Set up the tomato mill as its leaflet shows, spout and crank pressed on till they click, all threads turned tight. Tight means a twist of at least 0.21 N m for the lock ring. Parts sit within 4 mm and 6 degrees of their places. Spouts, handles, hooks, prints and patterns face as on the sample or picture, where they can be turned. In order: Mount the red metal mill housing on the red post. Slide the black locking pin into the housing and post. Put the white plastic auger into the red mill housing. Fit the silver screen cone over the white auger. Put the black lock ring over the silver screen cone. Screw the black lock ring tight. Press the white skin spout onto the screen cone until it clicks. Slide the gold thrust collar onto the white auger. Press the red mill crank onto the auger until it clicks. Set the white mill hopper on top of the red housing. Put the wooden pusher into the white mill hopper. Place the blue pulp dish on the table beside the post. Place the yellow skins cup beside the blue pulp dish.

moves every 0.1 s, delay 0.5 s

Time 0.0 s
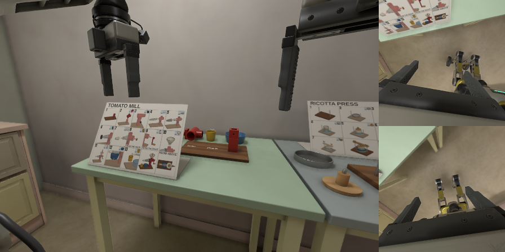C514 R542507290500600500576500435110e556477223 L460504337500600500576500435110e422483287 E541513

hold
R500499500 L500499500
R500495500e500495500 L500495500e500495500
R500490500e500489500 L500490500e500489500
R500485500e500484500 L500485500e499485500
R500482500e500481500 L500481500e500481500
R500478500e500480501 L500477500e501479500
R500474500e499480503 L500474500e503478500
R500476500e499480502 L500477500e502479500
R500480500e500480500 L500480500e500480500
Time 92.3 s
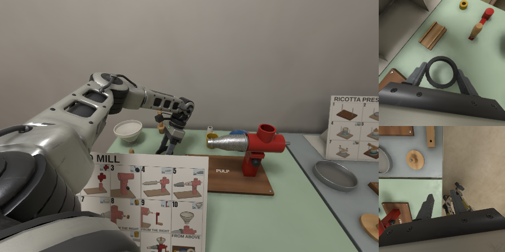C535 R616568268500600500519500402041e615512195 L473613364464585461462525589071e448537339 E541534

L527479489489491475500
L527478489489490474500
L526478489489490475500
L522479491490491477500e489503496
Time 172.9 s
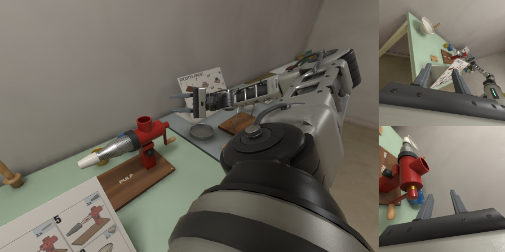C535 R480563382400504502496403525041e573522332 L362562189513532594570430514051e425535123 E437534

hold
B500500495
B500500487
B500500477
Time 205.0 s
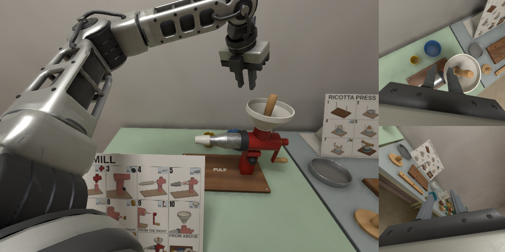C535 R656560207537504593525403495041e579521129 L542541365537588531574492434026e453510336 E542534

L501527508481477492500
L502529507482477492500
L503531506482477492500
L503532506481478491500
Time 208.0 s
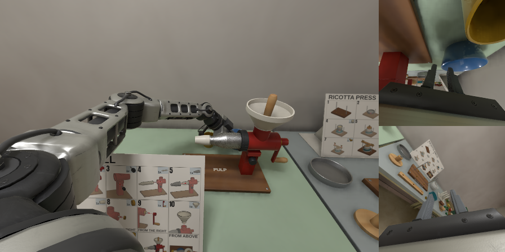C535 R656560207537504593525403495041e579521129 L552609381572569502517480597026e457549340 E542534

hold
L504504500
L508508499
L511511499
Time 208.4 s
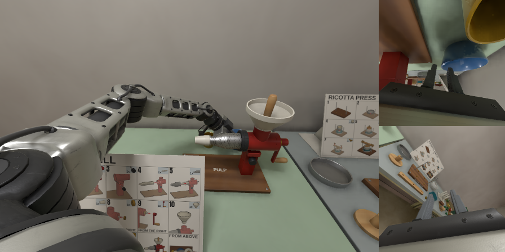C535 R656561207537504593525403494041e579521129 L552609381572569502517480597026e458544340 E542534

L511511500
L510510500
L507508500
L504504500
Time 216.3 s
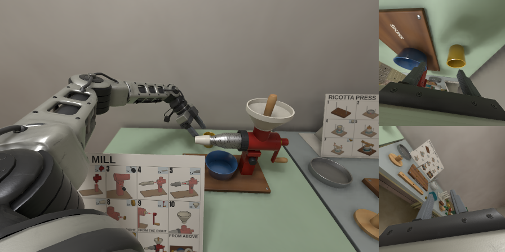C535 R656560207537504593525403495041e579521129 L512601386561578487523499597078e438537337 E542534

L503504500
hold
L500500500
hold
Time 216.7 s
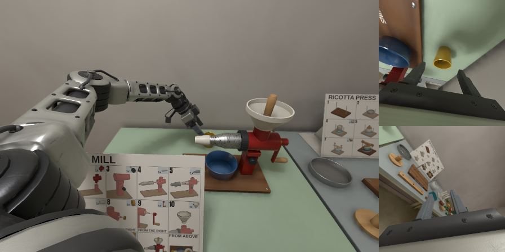C535 R656560207537504593525403495041e579521129 L514603392558581502496500600078e439535338 E542534

hold
hold
L504506500
L508512500
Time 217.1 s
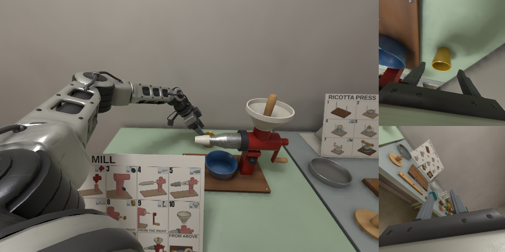C535 R656560207537504593525403495041e579521129 L515605393558582504493500600078e440536338 E542534

L511515501
L511515501
L511516501500499501500
L511516501
L510513500500500500500
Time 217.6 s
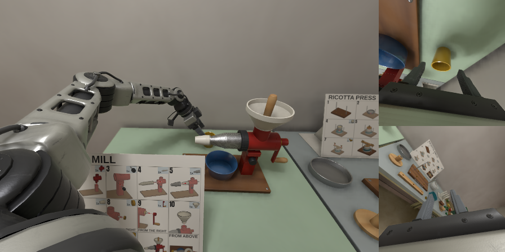C535 R656560207537504593525403495041e579521129 L516606393558582504493500600078e441536338 E542534

L507510500
L503506501
L501502500
hold
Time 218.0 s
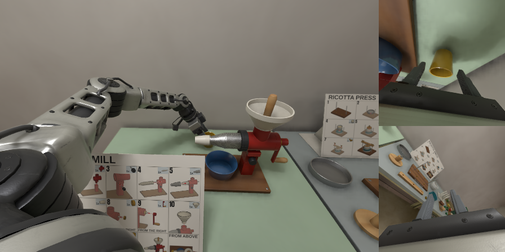C535 R656560207537504593525403495041e579521129 L521613393557582504493500600078e447540340 E542534

hold
hold
L500500500500500500497
hold
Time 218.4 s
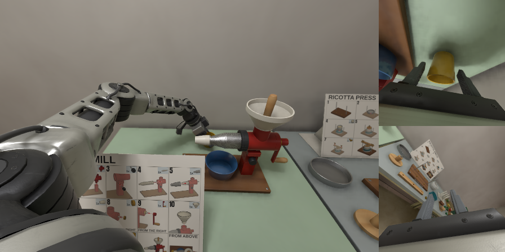C535 R656560207537504593525403495041e579521129 L524617393557582504493500600078e451543340 E542534

L500500500500500500497
hold
L500500500500500500497
hold
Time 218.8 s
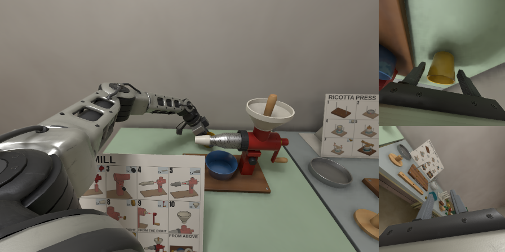C535 R656560207537504593525403495041e579521129 L524617393557582504493500600077e451543340 E542534

L500500500500500500497
hold
L500500500500500500497
hold
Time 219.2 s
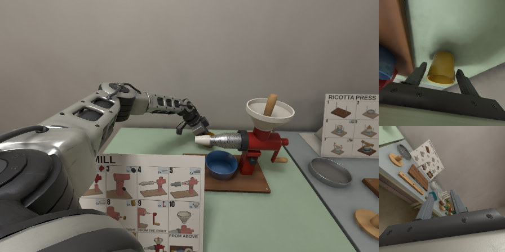C535 R656560207537504593525403495041e579521129 L524617393557582504493500600069e451543340 E542534

L500500500500500500497
hold
L500500500500500500497
hold
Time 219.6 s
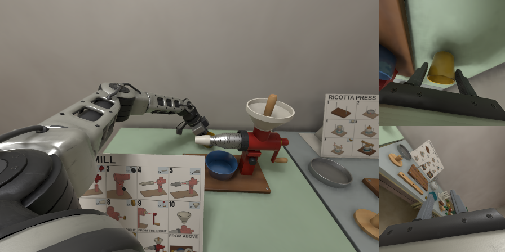C535 R656560207537504593525403495041e579521129 L524617393557582504493500600063e451543340 E542534

L500500500500500500497
hold
hold
hold
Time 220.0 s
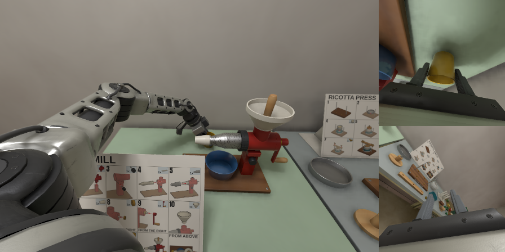C535 R656560207537504593525403495041e579521129 L524617393557582504493500600057e451543340 E542534

L499490499500501500500e498492501
L498482496500503500500e493487500
L493481487500509500500e487487499
L487487476500516500500
L479492464500522500500
L474495455500526500500
L472496451500528499500
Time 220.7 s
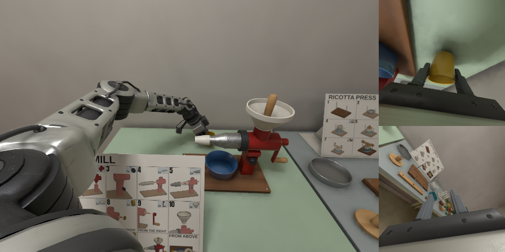C535 R656560207537504593525403495041e579521129 L524614393557582503494500600057e450542340 E542534

L473497450499528499500
L477498454499527500500
L482497460500524500500
L489497470500520500500
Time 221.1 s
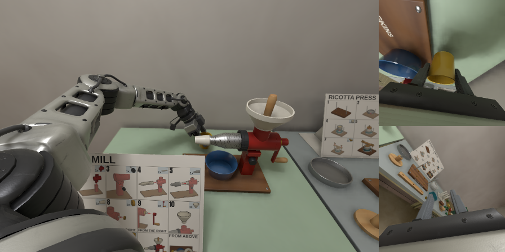C535 R656560207537504593525403495041e579521129 L516610380556582488521500598057e442537338 E542534

L493499479499515500500
L497504487499509500500
L499508494
L500506497
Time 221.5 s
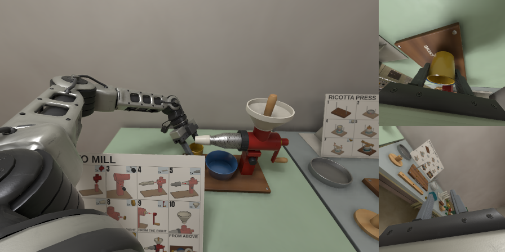C535 R656560207537504593525403495041e579521129 L506608359547582467558500582057e430537334 E542534

L500503499
Le501497501
hold
hold
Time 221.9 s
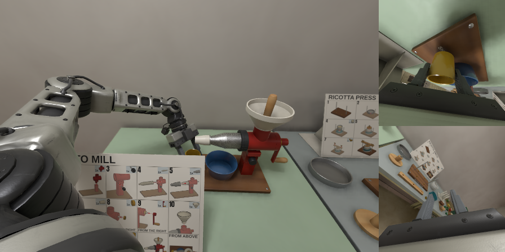C535 R656560207537504593525403495041e579521129 L503609351540582458572500569057e428537333 E542534

hold
L500503500500501501500
L500506500
L500507500
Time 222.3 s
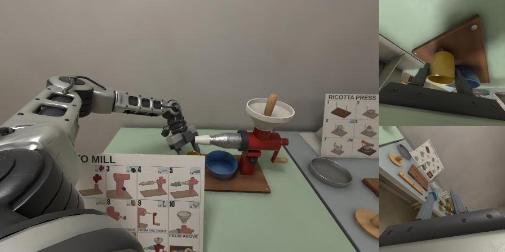C535 R656560207537504593525403495041e579521129 L503610351540582458572500569057e428537334 E542534

L499505500
L500504500501500500500
L500503501
L500502500
hold
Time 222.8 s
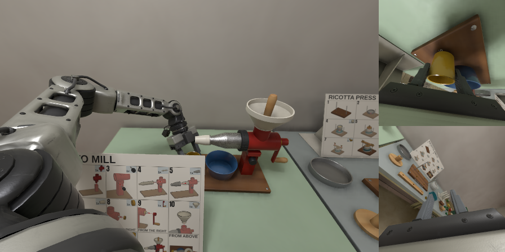C535 R656560207537504593525403495041e579521129 L503612351539582458573501569057e429537334 E542534

hold
L500501500500500500516
hold
L500501500
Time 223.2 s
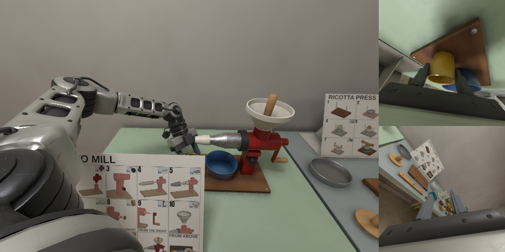C535 R656560207537504593525403495041e579521129 L503614351539582459573500569057e430538334 E542534

hold
L498496502
L494488506
L492482509
L490479510
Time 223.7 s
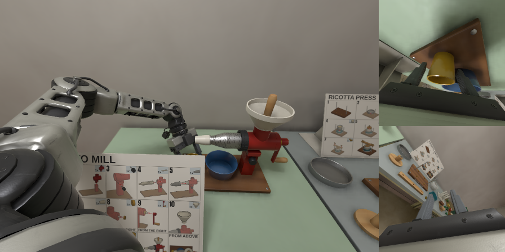C535 R656560207537504593525403495041e579521129 L503614351539582458573500569073e430538334 E542534

L489476511
L487472512
L485465508
L482459503
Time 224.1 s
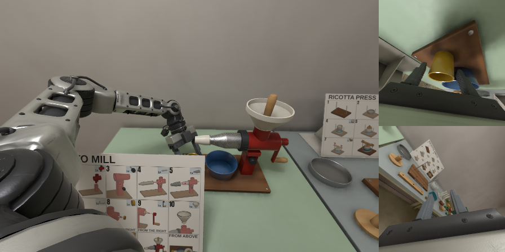C535 R656560207537504593525403495041e579521129 L502610352539582459573500569073e429537334 E542534

L481455499
L480454498
L482457498
L484463498
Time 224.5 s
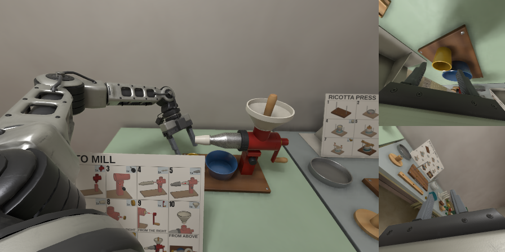C535 R656560207537504593525403495041e579521129 L496599357539582459573500569073e425535332 E542534

L487470498
L491478499
L495486500
L498493500
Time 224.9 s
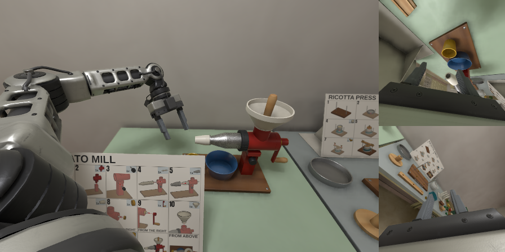C535 R656560207537504593525403495041e579521129 L488579357539582459573500569073e418532327 E542534

L499497500
hold
hold
hold
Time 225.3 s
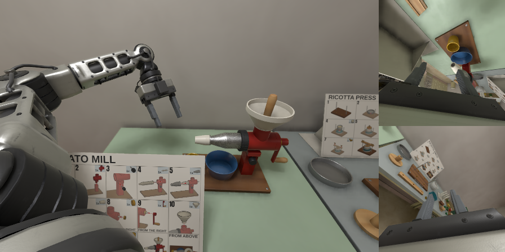C535 R656560207537504593525403495041e579521129 L483567356539582459573500569073e414532325 E542534

hold
hold
hold
hold
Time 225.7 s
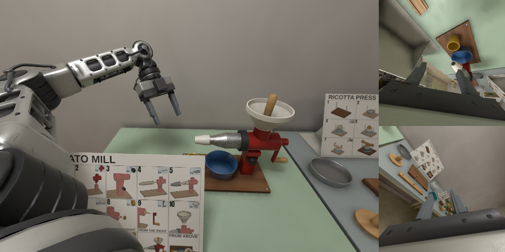C535 R656560207537504593525403495041e579521129 L482566356539582459573500569073e414531325 E542534

hold
hold
hold
hold
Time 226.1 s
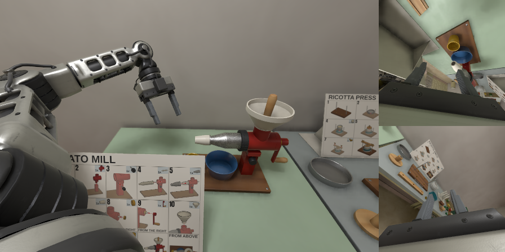C535 R656560207537504593525403495041e579521129 L482566356539582459573500569073e414531325 E542534

hold
hold
hold
hold
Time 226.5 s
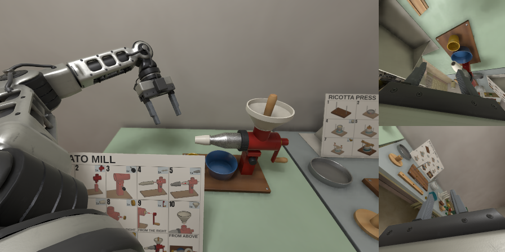C535 R656560207537504593525403495041e579521129 L482566356539582459573500569073e414531325 E542534

done
